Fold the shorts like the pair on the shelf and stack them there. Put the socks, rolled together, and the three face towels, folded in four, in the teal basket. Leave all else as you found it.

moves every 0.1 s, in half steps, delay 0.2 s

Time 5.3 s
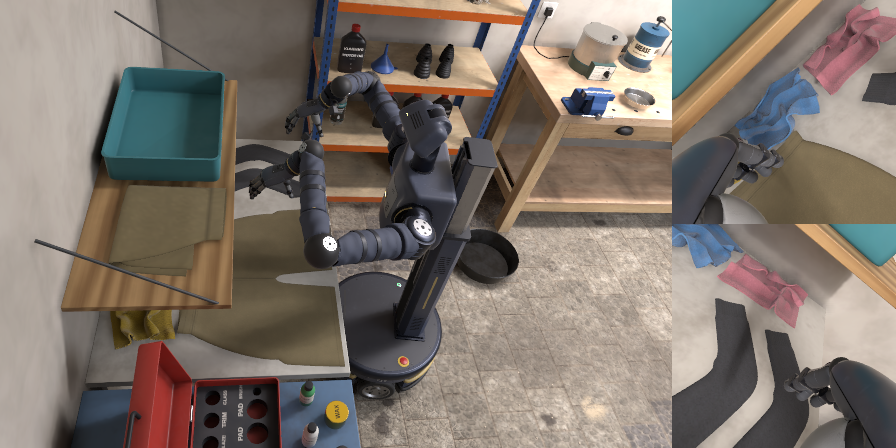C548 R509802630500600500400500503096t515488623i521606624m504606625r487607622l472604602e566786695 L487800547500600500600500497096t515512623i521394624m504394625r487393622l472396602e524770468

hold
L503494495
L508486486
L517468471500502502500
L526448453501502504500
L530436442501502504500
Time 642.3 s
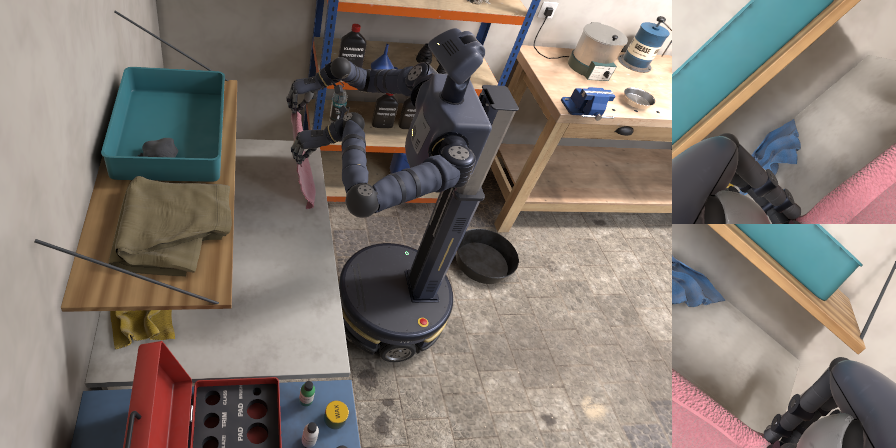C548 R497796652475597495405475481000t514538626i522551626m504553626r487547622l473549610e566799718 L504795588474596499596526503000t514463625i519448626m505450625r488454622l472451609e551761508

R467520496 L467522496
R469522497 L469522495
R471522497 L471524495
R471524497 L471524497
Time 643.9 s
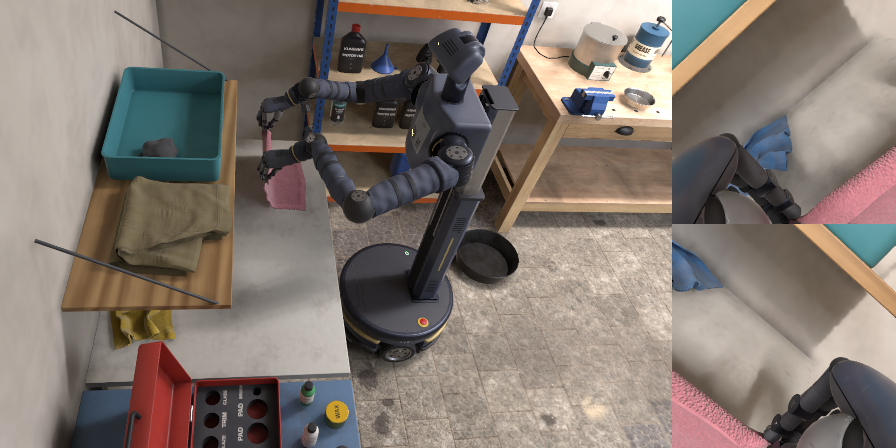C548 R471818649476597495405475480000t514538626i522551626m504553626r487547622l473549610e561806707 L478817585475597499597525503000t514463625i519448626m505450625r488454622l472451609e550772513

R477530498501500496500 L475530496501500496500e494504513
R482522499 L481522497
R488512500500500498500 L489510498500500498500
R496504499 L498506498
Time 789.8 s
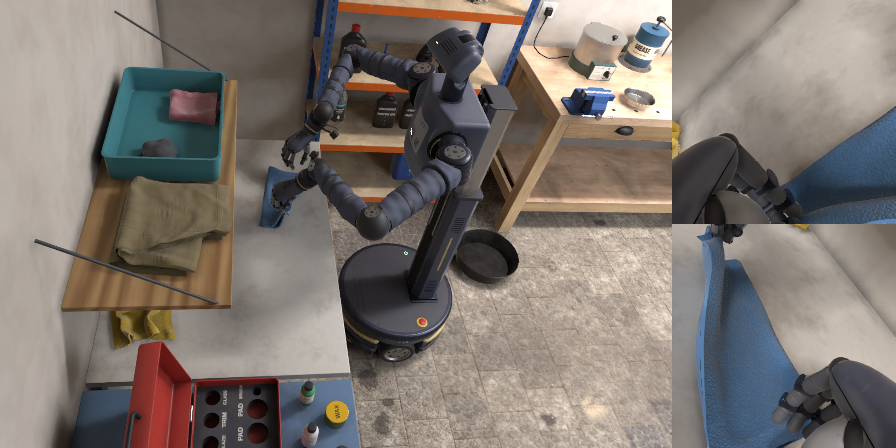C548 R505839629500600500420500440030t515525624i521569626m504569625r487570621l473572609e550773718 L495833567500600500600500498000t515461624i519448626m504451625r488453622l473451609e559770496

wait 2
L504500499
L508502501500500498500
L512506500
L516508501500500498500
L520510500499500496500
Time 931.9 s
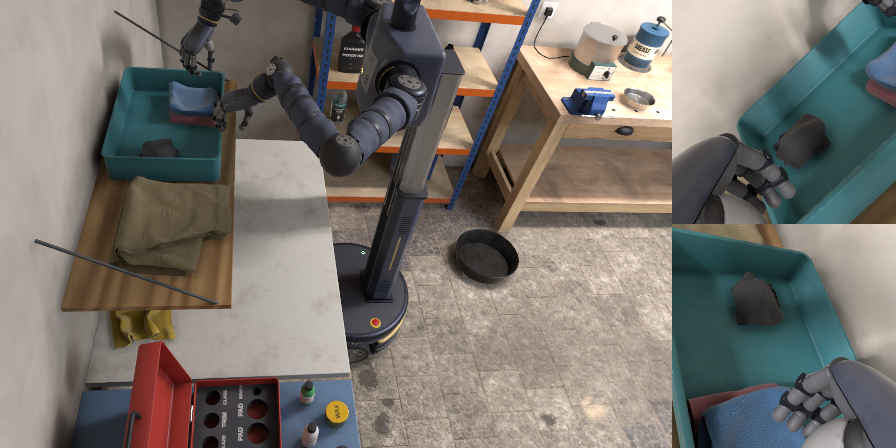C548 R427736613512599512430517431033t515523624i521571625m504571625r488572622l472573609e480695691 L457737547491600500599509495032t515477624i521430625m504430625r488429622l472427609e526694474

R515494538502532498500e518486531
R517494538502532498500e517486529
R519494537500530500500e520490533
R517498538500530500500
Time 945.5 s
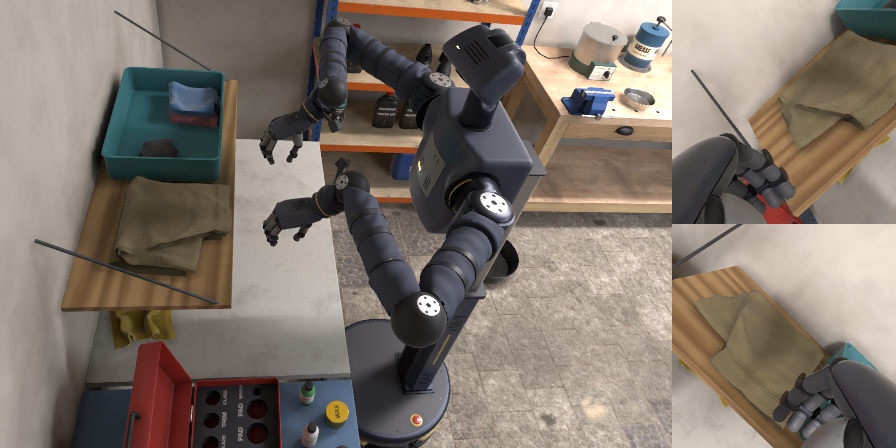C548 R492734514490599497405490471033t515523624i521571625m504571625r488572622l472573609e525692604 L500735449490599501599510495032t515477624i521430625m504430625r488429622l472427609e559693371

L502500498
hold
hold
hold
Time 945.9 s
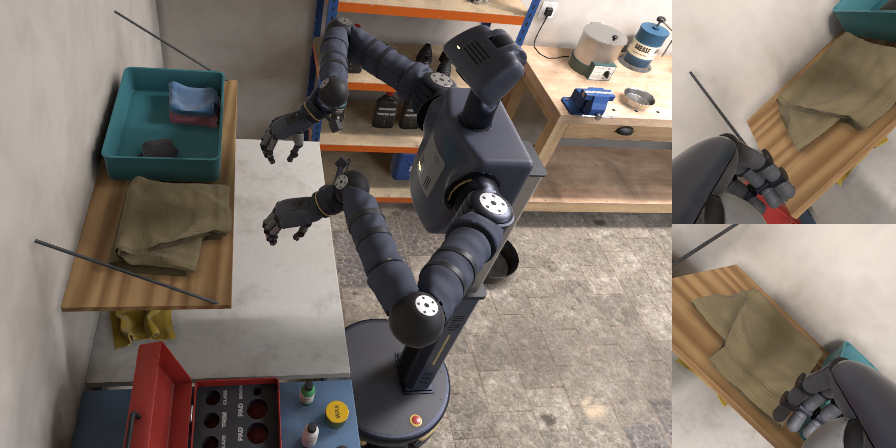C548 R493734514490599497405490471033t515523624i521571625m504571625r488572622l472573609e526692604 L500735449490599501599510494032t515477624i521430625m504430625r488429622l472427609e558693371

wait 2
B500500500
R500502500 L500502500
R500508500e500508500 L500508500e500508500
R500514500e500516500 L500514500e500516500
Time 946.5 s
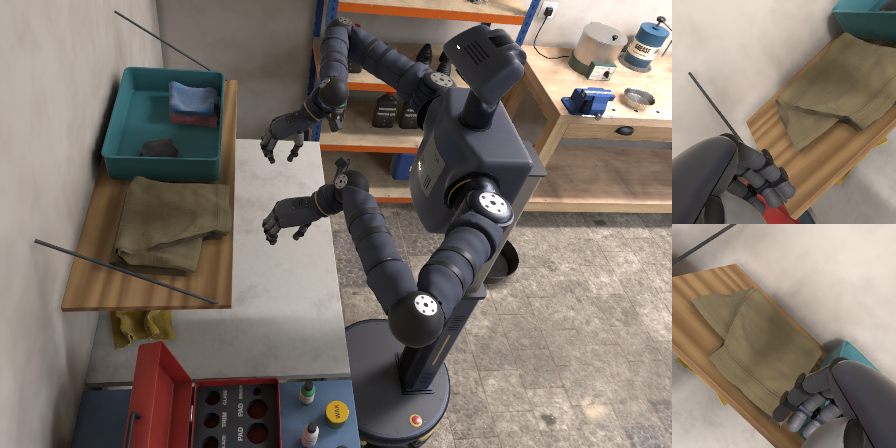C548 R493734514490599497405490471033t515523624i521571625m504571625r488572622l472573609e526692604 L500735449490599501599510494032t515477624i521430625m504430625r488429622l472427609e558693371

R500520500e500522500 L500520500e500522500
R500526500e500526500 L500526500e500526500
R500534500e500534500 L500534500e500534500
R500540500e500540500 L500540500e500540500
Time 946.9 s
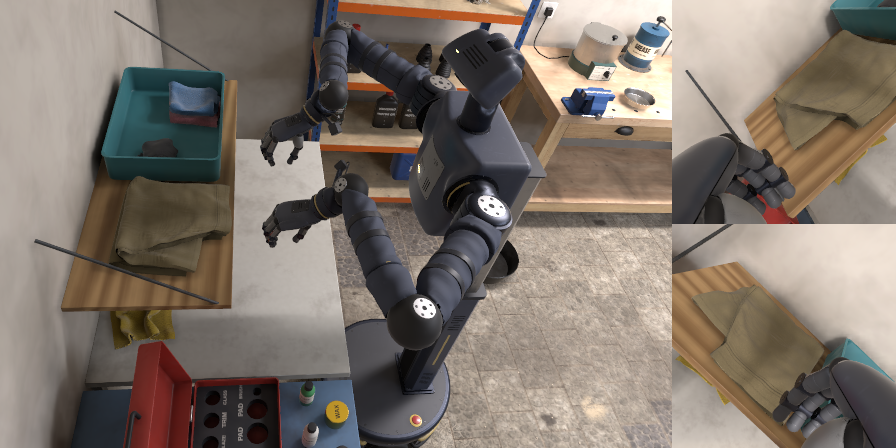C548 R492738514490599497405490471033t515523624i521571625m504571625r488572622l472573609e526696604 L500738449490599501599510494032t515477624i521430625m504430625r488429622l472427609e558698371

R500546500e500544500 L500546500e500544500
R500552500e500548500 L500552500e500548500
R500554500e500550500 L500554500e500550500
R500550500e500548500 L500548500e500548500
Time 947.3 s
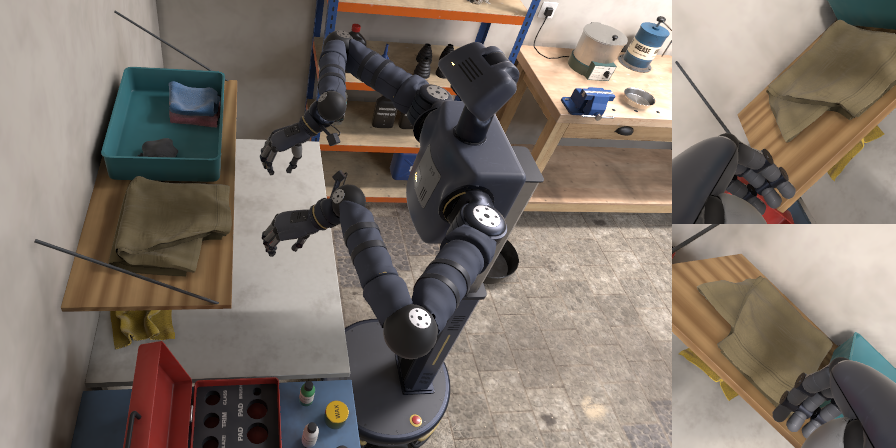C548 R492747514490599497405490471033t515523624i521571625m504571625r488572622l472573609e526706604 L500748449490599501599510494032t515477624i521430625m504430625r488429622l472427609e558707371

R502546500e500546500 L502546500e500546500
R502540500e500542500 L502540500e500542500
R500538500e500540500 L500538500e500540500
R500540500e500540500 L500540500e500540500
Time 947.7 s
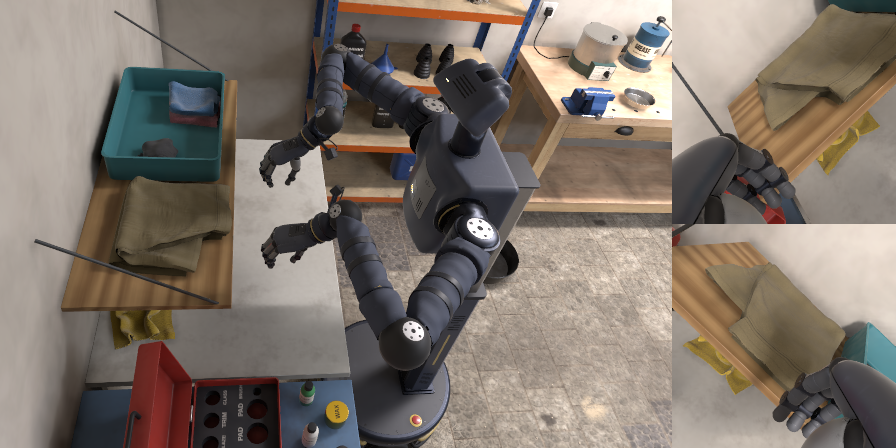C548 R493758514490599497405490471033t515523624i521571625m504571625r488572622l472573609e526716604 L500758449490599501599510494032t515477624i521430625m504430625r488429622l472427609e558717371

R500540500e500540500 L500542502e500540500
R500540500e500542500 L500542502e500542500
R500544500e500546500 L500544500e500546500
R500546500e500546500 L500544500e500546500
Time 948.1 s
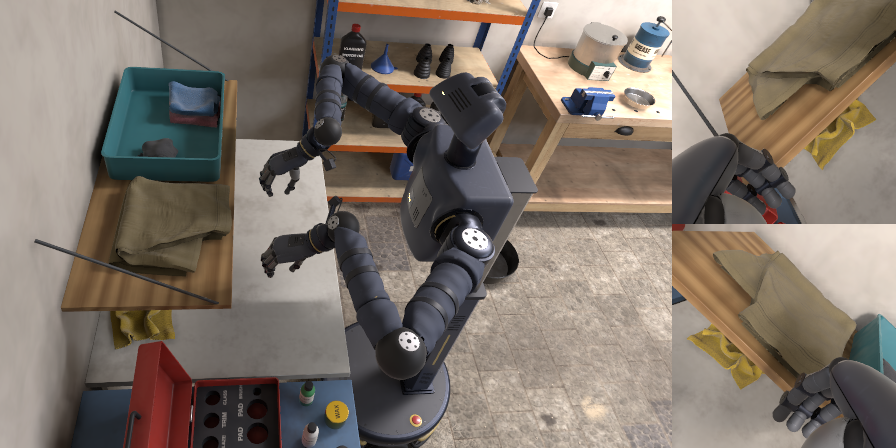C548 R492767514490599497405490471033t515523624i521571625m504571625r488572622l472573609e526725604 L500767449490599501599510494032t515477624i521430625m504430625r488429622l472427609e558726371

R500546500e500546500 L500546500e500546500
R500546500e500546500 L500546500e500546500
R500544500e500546500 L500544500e500546500
R502544500e500546500 L500544500e500546500
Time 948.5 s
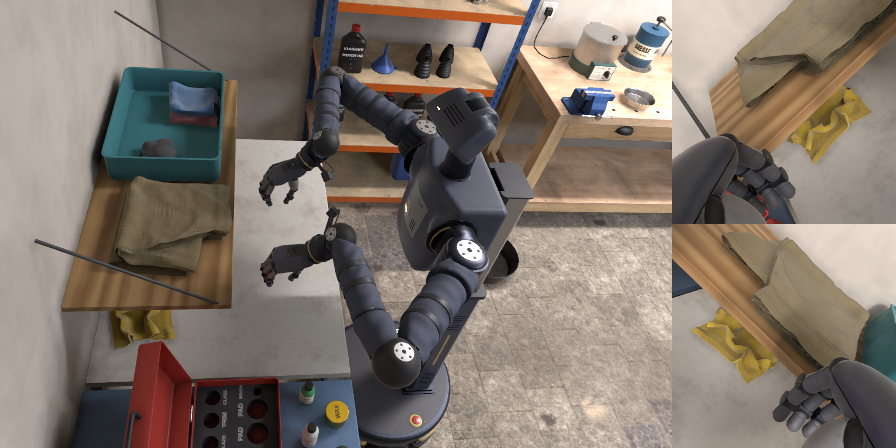C548 R492777514490599497405490471033t515523624i521571625m504571625r488572622l472573609e526735604 L500777449490599501599510494032t515477624i521430625m504430625r488429622l472427609e558736371

R502546500e500546500 L502546500e500546500
R500544500e500544500 L502544500e500544500
R500540500e500540500 L500540500e500540500
R500538500e500540500 L500538500e500540500
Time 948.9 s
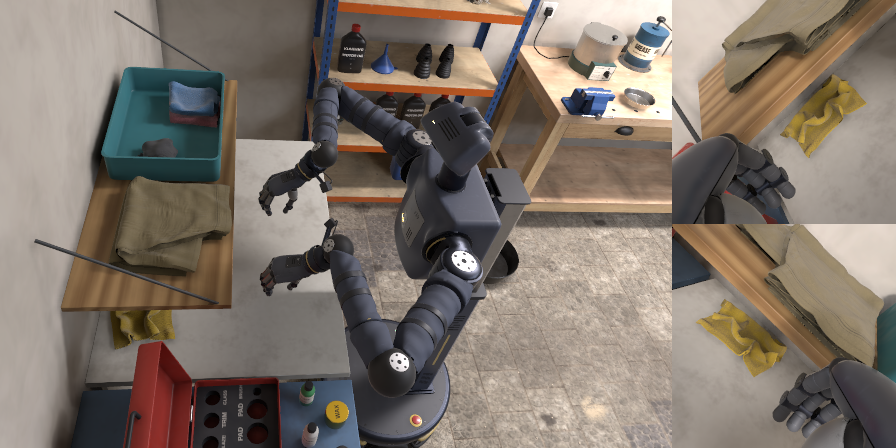C548 R493787514490599497405490471033t515523624i521571625m504571625r488572622l472573609e526745604 L500787449490599501599510494032t515477624i521430625m504430625r488429622l472427609e558746371

R500542502e500542500 L500542500e500542500
R500538500e500538500 L500540500e500538500
R500536500e500536500 L500536500e500536500
R500536500e500536500 L500536500e500538500
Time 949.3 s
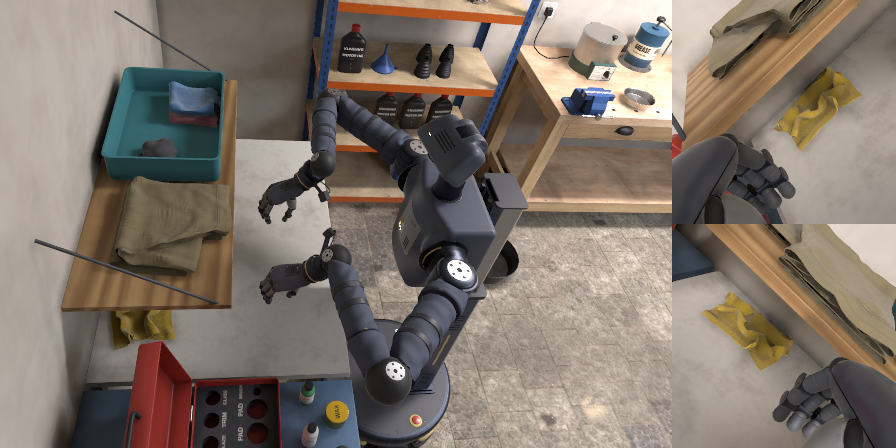C548 R492795514490599497405490471033t515523624i521571625m504571625r488572622l472573609e526753604 L500795449490599501599510494032t515477624i521430625m504430625r488429622l472427609e558754371

R500536500e500536500 L500536500e500538500
R500536500e500538500 L502536500e500536500
R502536500e500536500 L502536500e500534500
R502532500e500532500 L500532500e500532500
